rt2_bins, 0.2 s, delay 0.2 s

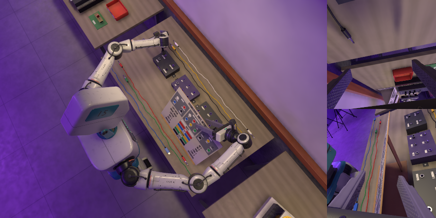R 510 -193 247, -32 77 -55, 86 0 -50, 68. L 612 538 138, 6 74 -67, -100 8 0, 128. Base. Camera 227 -371 1459, 11 29 -95, 84 -53 -6

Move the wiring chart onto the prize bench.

0 128 128 128 128 128 128 119 128 128 128 128 128 128 0 128 128 128
